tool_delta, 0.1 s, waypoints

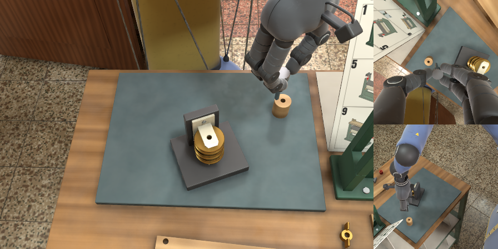R 127 470 375, 0 100 0, -84 0 -54, 14, tips 0 -18 176, 15 19 178, -15 19 178. Camera 642, -6 86 51, 100 7 0

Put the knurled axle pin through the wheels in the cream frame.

R505596463500499500486t500511496i500491497m500491497
